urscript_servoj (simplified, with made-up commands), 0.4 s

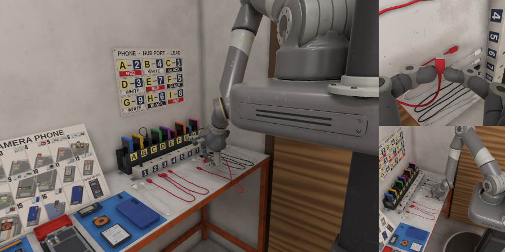R joints 46 62 23 132 28 -49 -22, 489 -159 862, 46 -17 -87, 83 -27 49, 9, tips 0 -20 157, 30 124 158, 0 13 159, -30 127 155. Torso joints 938. Base. Camera -108 535 1267, 68 -68 -27, -72 -70 -4
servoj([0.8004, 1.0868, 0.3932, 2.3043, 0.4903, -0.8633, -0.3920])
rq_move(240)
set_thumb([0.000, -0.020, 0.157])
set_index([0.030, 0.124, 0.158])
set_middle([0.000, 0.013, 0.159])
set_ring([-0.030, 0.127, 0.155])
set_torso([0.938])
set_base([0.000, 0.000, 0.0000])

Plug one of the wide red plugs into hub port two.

servoj([0.7626, 1.0640, 0.3125, 2.3314, 0.3556, -0.8364, -0.5434])
rq_move(255)
set_thumb([0.000, -0.017, 0.156])
set_index([0.030, 0.127, 0.156])
set_middle([0.000, 0.008, 0.157])
set_ring([-0.030, 0.128, 0.154])
set_base([0.000, 0.000, 0.0002])
